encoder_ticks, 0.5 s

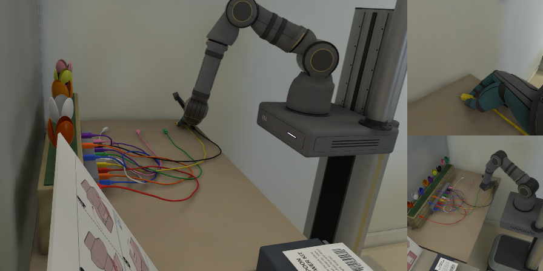R joints 21 58 2 109 92 -60 48, 367 -296 11, 38 -66 -64, -87 -50 0, 1, tips 14 29 105, 14 48 105, 6 37 61. Torso joints 588. Base. Camera 740 908 413, -34 -88 -33, -94 33 10
2285,2713,2067,3287,3094,1366,2599,1,14,29,105,14,48,105,6,37,61,588,0,0,2048

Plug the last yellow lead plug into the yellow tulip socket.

2278,2652,2073,3328,3095,1364,2576,0,14,41,100,15,37,102,6,37,56,588,0,0,2048
